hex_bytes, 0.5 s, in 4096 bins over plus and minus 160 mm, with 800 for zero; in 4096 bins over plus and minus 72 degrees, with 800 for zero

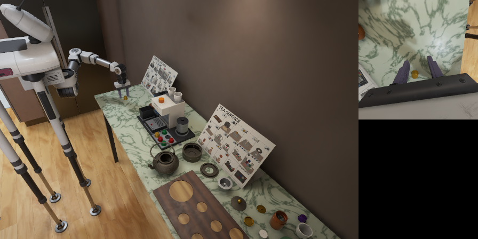R -399 857 1362, -1 100 1, -84 0 -54, 46. Base. Camera 964, 3 62 78, 100 -4 0

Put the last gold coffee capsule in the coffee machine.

34365193980A82780294F800800800
